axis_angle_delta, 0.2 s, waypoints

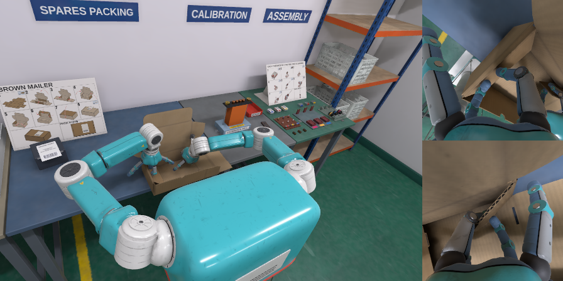R 526 -78 807, 53 6 -85, -75 -43 -50, 0, tips 0 -10 124, 76 0 122, 0 1 120, -76 0 122. L 460 115 870, 8 -2 -100, 100 0 8, 17, tips 0 17 121, 96 0 108, 0 -13 119, -96 0 109. Base. Camera -255 329 1663, 64 -45 -63, -48 -87 14

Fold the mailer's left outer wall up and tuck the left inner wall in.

right position: 0.2 -0.4 -1.2; rotation: -0.50 0.78 -0.37 1.2; thumb: 0.0 3.1 -2.3; index: 0.1 0.0 0.0; middle: 0.0 -3.0 -3.0; ring: 0.0 0.0 0.0
left position: 0.0 0.6 -1.1; rotation: 0.68 0.73 -0.04 1.1; gripper: 0.0; thumb: 0.0 -1.1 -0.5; index: -0.5 0.0 0.4; middle: 0.0 1.1 -0.4; ring: 0.5 0.0 0.4
base: 0.0 0.0 0.0
